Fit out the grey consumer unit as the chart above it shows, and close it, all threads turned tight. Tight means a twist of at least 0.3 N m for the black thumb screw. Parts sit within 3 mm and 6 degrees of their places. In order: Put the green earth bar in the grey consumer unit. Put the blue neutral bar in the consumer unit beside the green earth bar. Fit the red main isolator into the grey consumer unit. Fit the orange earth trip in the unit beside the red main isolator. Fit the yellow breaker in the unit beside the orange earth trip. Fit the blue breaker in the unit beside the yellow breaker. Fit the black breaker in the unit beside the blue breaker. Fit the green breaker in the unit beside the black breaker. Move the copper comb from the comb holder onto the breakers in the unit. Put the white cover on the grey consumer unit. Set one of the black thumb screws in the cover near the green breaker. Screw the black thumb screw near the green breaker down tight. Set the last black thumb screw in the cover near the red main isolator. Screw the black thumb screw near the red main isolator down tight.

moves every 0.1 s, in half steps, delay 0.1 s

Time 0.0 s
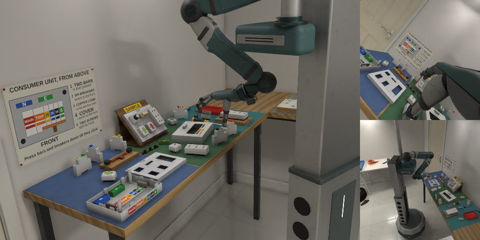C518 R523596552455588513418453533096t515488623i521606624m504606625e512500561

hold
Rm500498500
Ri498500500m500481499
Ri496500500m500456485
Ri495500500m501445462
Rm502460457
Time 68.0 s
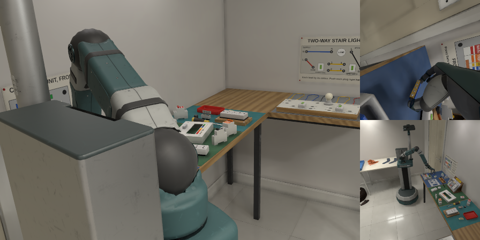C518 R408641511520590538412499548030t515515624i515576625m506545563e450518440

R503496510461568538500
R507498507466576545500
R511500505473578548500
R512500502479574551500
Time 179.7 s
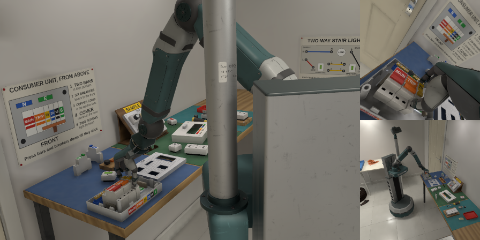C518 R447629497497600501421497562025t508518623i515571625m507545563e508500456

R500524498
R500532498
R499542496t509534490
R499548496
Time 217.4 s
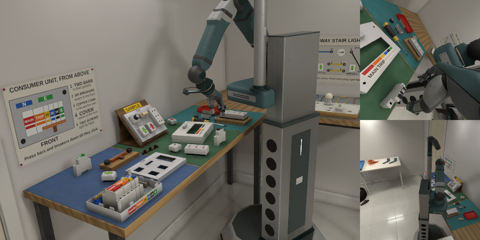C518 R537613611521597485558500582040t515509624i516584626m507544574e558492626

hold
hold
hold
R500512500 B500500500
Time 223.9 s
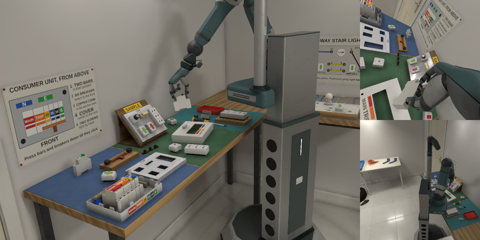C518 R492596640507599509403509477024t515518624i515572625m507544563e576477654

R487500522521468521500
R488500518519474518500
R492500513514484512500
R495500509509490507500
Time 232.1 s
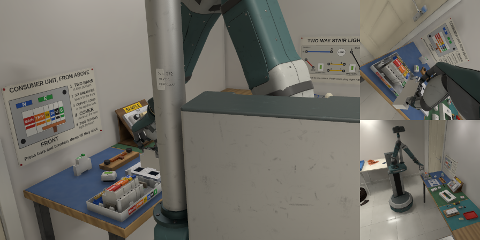C518 R469599489514597522416500555025t514519624i516572626m507545563e525480416

R431526585500500502500
R445522568
R462514548
R481506523
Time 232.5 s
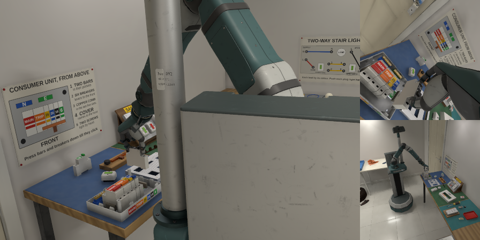C518 R455605506514597521417500555025t514519624i516572626m507545563e513492432

Rt504528492
hold
R500498498500500502500
R500498500
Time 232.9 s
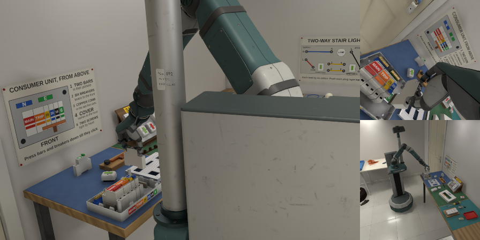C518 R454605507513597522417499555024t516519624i516572626m507545563e512493432

R500500500
R502508502500500500500
R502518502
R502524502
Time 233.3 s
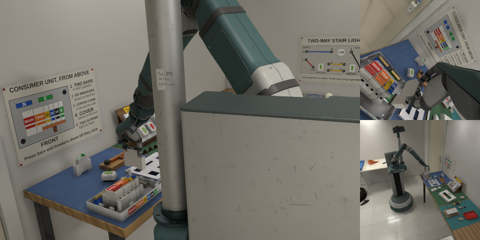C518 R454607507513597522417499555024t516519624i516572626m507545563e512493433

R500528500
R500534500
R500540500
R500542500
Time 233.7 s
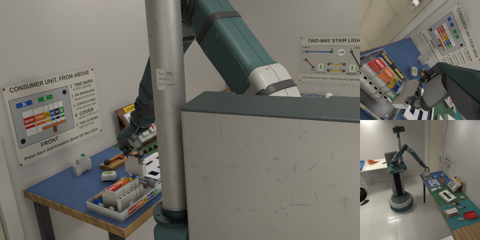C518 R454615507513597522417499555024t516519624i516572626m507545563e509497436

R499542496
R497538494
R497534492
R497530492
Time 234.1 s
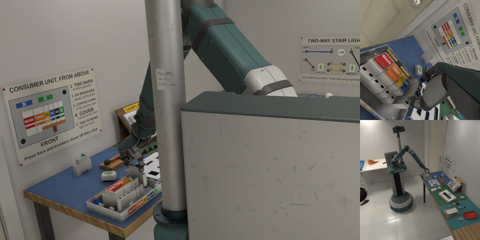C518 R454622506513597522417499555024t516519624i516572626m507545563e507501439

R497524494500500500500
R497518496
R498512498500500500500
R500508498
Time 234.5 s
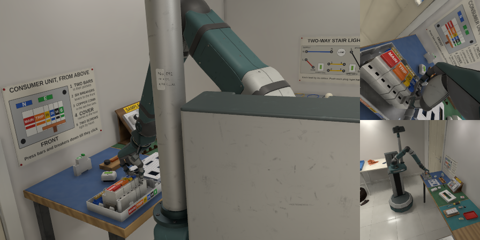C518 R453628506513597521416499555024t516519624i516572626m507545563e504504441

R500508500
R500512500
R500516500
R500522498
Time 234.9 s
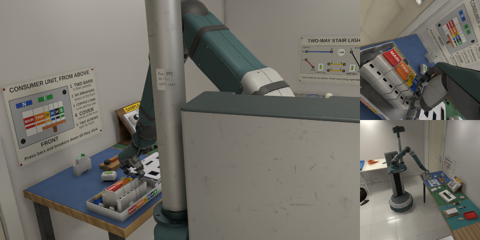C518 R453629506513597522416499555024t515519624i516572626m507545563e504506442

R500530498
R500536498t503527493i503472491
R502540500
R502540500
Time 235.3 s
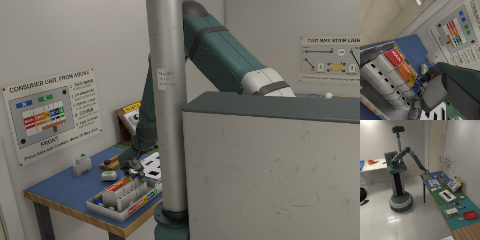C518 R453631505512597523416498555025t513517624i514570625m507545563e503507443

hold
R504536499
hold
R504532499
R504518501
R506502501
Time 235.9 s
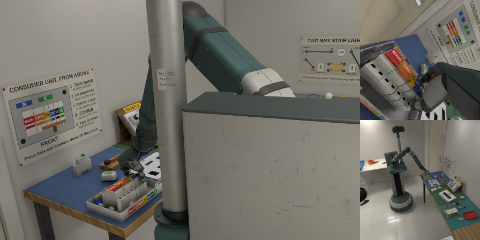C518 R453631505512597523416497555025t513517624i514570625m507545563e503507442

R506494501
R504492501
R504492501
hold
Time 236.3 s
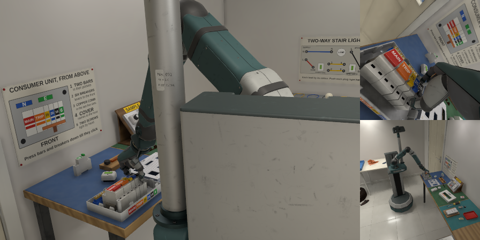C518 R453630505513597522416499555025t514518624i514571625m507545563e504506442

hold
Rt501515498i502486497
Rt501500500i500499500
Rt500498500i500502500
Rt500496500i500504500
Rt500492500i500509500m500499503
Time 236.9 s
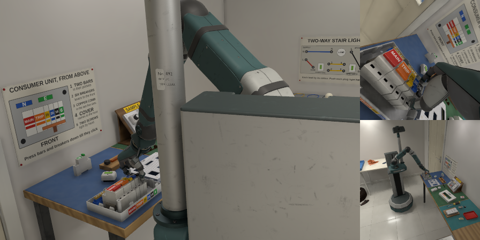C518 R453629505513597522416499555029t514515624i514574625m507545563e504505442

Rt500495500i500510500m500499506
Rt501498500i501506500m500500506
Ri501501500m499500506
R500490500t501501500m499500505
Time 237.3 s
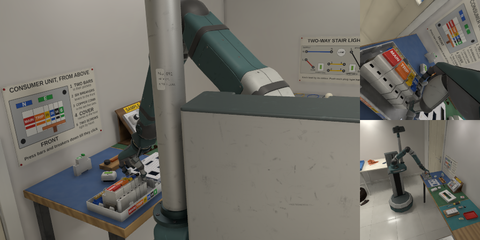C518 R453629506513597521417499555038t515510624i515583625m507544570e504505442

R500472500
R498452498t500499500i500501500m500500502
R493436497498500502500
R479438493497502505500m500500501
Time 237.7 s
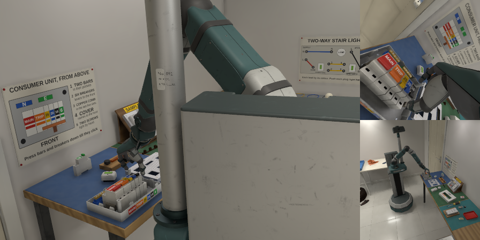C518 R452620505513597521417499555038t515510624i515583625m506544574e507500438

R460456488495504507500i500501500
R438478479491506509500
R419492469488508514500
R405498459486508516500
